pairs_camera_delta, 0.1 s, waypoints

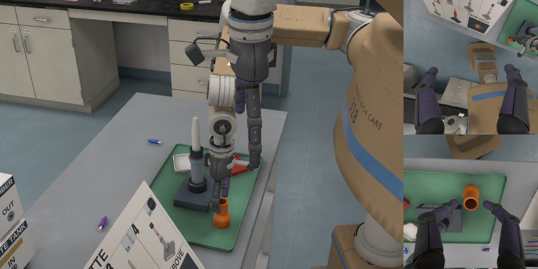R 49 166 1174, 2 85 53, -30 51 -81, 48, tips 0 -33 146, 0 32 147. L 67 -7 699, 2 85 53, -7 -53 85, 126, tips 0 75 146, 0 -74 147. Base. Camera 848, -2 -85 -53

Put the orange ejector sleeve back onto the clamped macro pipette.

R: position x=+0 y=+13 z=+8 rotation rx=-0.1 ry=-0.1 rz=+0.1 grip=+1 thumb thumb_x=+0 thumb_y=+0 thumb_z=+0 index index_x=+0 index_y=+0 index_z=+0 | L: position x=+0 y=+0 z=+0 | base forward=+0 left=+1 turn_left=+0.0
